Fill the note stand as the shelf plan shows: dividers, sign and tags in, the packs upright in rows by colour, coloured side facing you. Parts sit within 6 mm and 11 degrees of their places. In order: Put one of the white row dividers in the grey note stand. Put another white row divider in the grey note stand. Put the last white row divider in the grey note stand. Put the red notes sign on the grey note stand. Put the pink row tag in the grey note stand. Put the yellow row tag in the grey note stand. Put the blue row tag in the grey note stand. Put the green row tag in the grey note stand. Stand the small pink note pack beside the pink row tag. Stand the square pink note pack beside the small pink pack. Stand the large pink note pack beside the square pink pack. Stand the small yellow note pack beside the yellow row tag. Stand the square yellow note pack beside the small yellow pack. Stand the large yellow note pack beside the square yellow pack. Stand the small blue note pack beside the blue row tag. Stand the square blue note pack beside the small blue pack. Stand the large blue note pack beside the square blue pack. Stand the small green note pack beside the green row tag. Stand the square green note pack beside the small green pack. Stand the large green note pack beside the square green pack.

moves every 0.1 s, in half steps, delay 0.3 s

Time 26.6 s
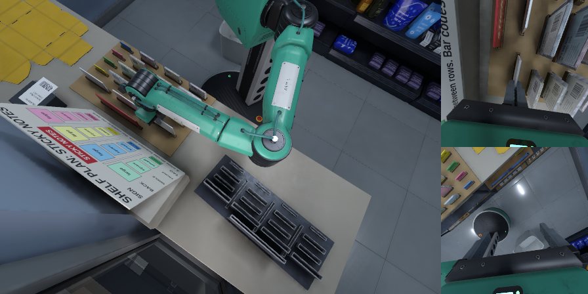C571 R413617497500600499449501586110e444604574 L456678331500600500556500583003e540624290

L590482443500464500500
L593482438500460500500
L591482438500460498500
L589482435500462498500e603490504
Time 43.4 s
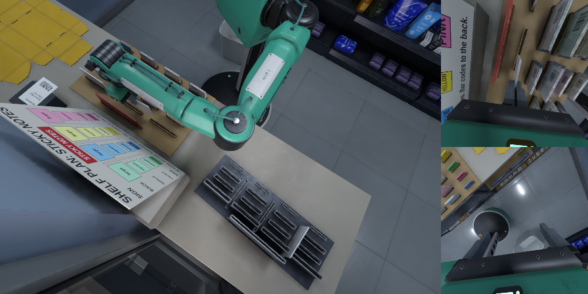C571 R413616497500600499449501586110e445603574 L437671344499600500545500590003e519622299

L593488436500460500500
L591488436500462500500
L589486435500462498500
L589488435502460498500
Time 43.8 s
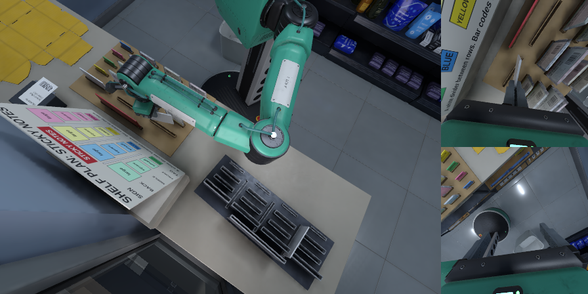C571 R413617497500600499449501586110e445604574 L456669331500600500517500599003e540622290

L587488435500460500500
L587488435500462500500e600490502
L587488433500462498500e597486506
L587488431500462498500
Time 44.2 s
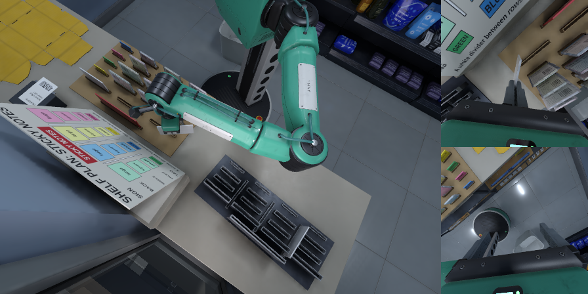C571 R413617497500600499449501586110e445604574 L475667317500600500488500599003e563621287

L585490431500460500500
L585492431500460500500
L585494431500462500500
L585496429500462498500
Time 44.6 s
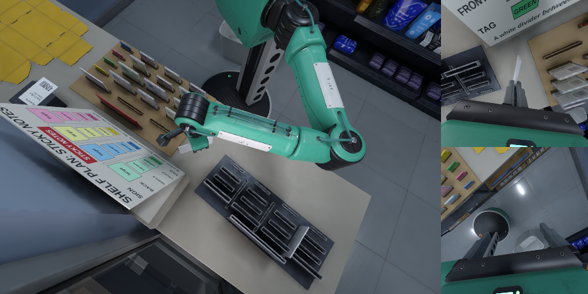C571 R413617497500600499449501586110e444604574 L493664303500600500460500592003e585619288

L584498427498464498500
L582498427498470500500
L581498429500480500500
L580498427500488500500
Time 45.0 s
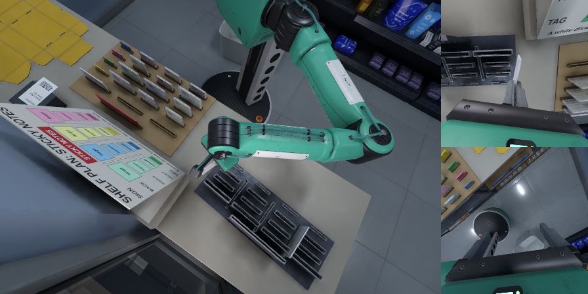C571 R413616496500600499449501586110e444604574 L510664288500600501436499577003e603619293

L580498425
L580498425
L578498425
L576498426e521502512
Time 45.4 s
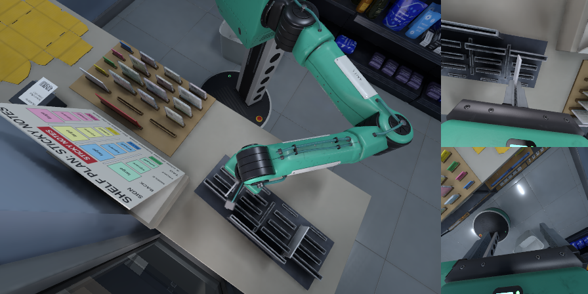C571 R413616496500600499449500586110e444604574 L527664272500600501424499565003e616618299

L569500434e515504509
L556502445e510502505
L537510465e506500504
L520518480
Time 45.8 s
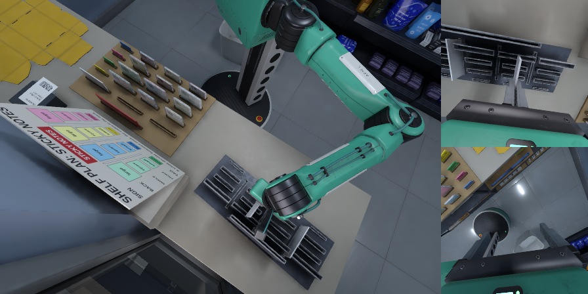C571 R413617496500600499449500586110e444604574 L544664256500600501424499565003e623618304

L509514493
hold
hold
L502496502
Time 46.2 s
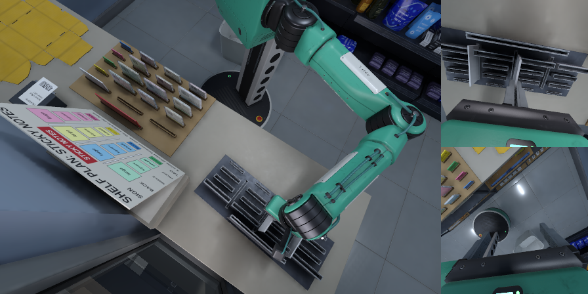C571 R413616496500600499449500586110e444604574 L552666247500600501424499565003e625618305

hold
hold
L500498502
hold
hold
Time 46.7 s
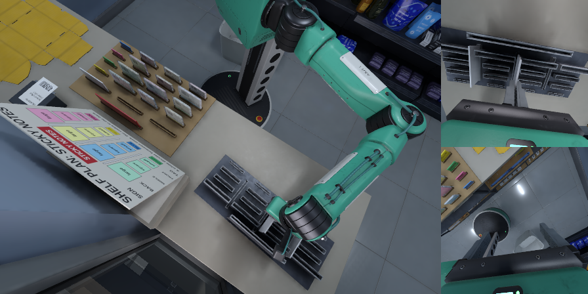C571 R413616496500600499449500586110e444604574 L553667246500600500424500565003e625618305

hold
hold
hold
L498496504
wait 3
L500500500
L498502498500498500500
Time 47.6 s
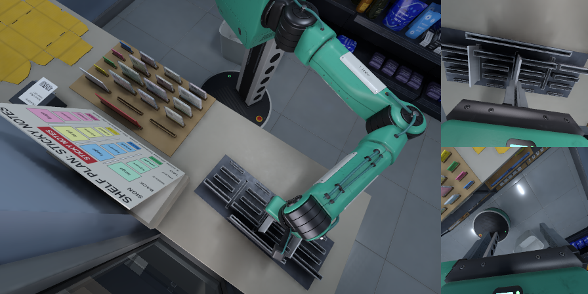C571 R413616496500600499449500586110e444604574 L552667247500600500424500565003e625618305

L496504496
L496508498
L500510500
L502510502
L502508502
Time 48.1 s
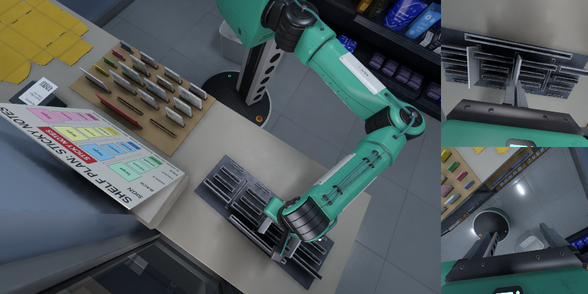C571 R413616496500600499449500586110e444604574 L551668246500600501423499564003e624618305

L502508502
L502510502
L502510502
L500508502
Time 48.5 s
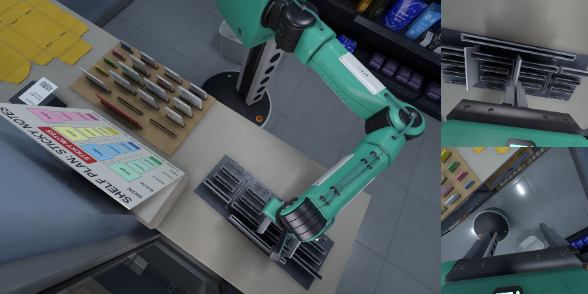C571 R413616496500600499449500586110e444604574 L551670246500600501423500564003e624618304

L500508502
L500510502
L502510502
L502508502
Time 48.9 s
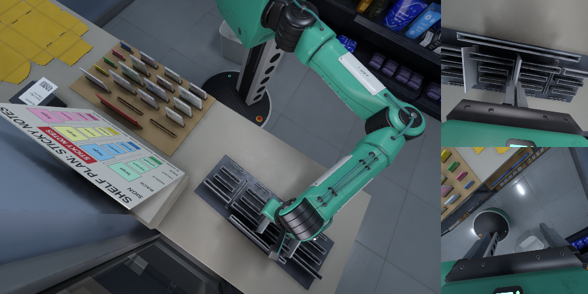C571 R413616496500600499449500586110e444604574 L551673246500600501423500564003e624618304

L502508502
L500510502
L500510502
L502510502
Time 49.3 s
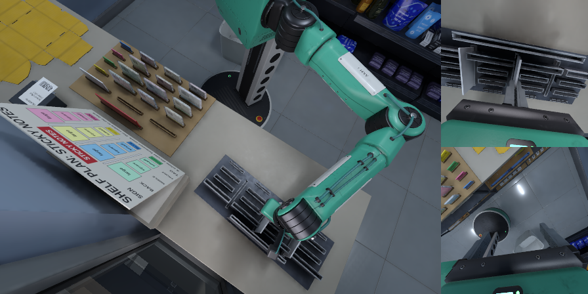C571 R413616496500600499449500586110e444604574 L551675246500600501423500564003e624618305

L502508502
L502508502
L500508502
L500510502
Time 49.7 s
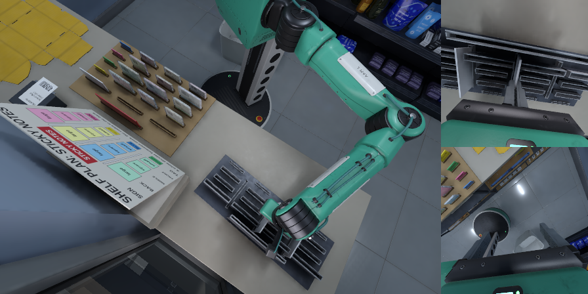C571 R413616496500600499449500586110e444604574 L552678246500600501423500564003e624618304

L500510502
L502510502
L502510502
L500498502500500500500
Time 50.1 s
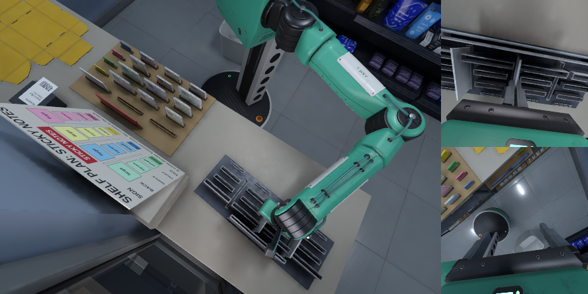C571 R413616496500600499449500586110e444604574 L551680246500600501423500564003e624618304

hold
L500498500
hold
hold
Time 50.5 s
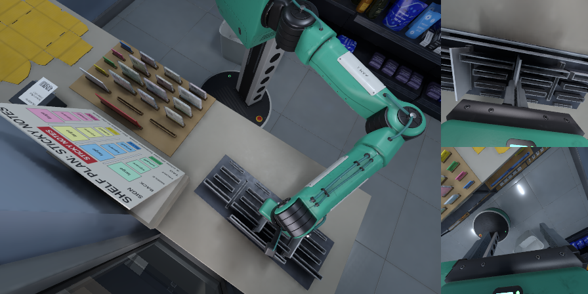C571 R413617496500600499449500586110e444604574 L551681246499600500423500564003e624618305

hold
L502490502
L502484502
L502486502
hold
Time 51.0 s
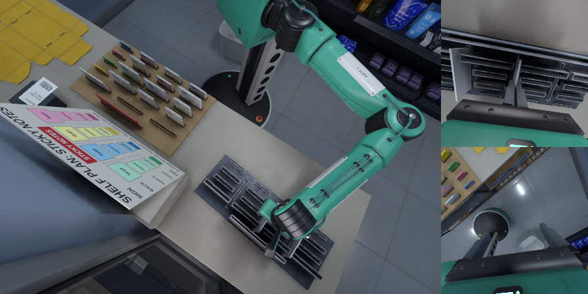C571 R413616496500600499449500586110e444604574 L551680246500600500423500564003e624618304

hold
hold
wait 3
L502498504
L506498505
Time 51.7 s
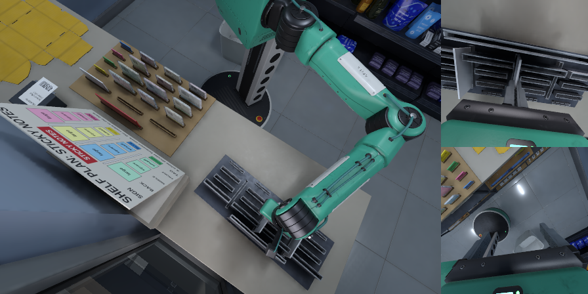C571 R413616496500600499449500586110e444604574 L551679246499600500423500564003e624618305

L508500505
L504506504
L502510504
L500510502
L500508502
